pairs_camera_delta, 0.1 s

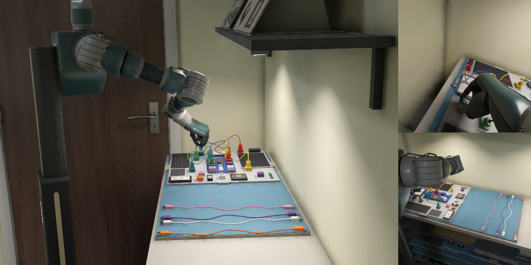R 6 49 2090, 4 82 57, 100 -3 -2, 3, tips 15 35 124, 15 61 125, 7 45 63, -10 42 56, -22 42 51. Camera 593, -3 -97 -23

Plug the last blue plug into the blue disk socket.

position x=+0 y=+5 z=+2 rotation rx=+1.3 ry=+0.1 rz=-0.2 grip=-3 thumb thumb_x=+1 thumb_y=+15 thumb_z=-5 index index_x=+3 index_y=-15 index_z=-5 middle middle_x=+0 middle_y=+0 middle_z=+0 ring ring_x=+0 ring_y=+0 ring_z=+0 little little_x=+0 little_y=+0 little_z=+0
